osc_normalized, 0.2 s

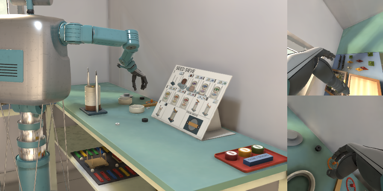R 582 -412 859, 0 0 -100, 77 -64 0, 38, tips 15 21 124, 24 73 125, 6 74 125. L 410 400 1099, 0 0 -100, -100 0 0, 96, tips 15 12 123, 24 -106 124, 7 -106 125. Base. Camera -1454 -1033 1273, 94 27 -21, 28 -96 0

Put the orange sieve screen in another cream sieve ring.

[0.079, -0.250, -0.065, 0.010, 0.004, -0.071, 0.21, 0.000, 0.000, 0.000, 0.000, 0.000, 0.000, 0.000, 0.000, 0.000, 0.000, 0.000, 0.000, 0.000, 0.000, 0.000, -1.00, 0.000, 0.000, 0.000, 0.000, 0.000, 0.000, 0.000, 0.000, 0.000, 0.000, 0.000, 0.000]
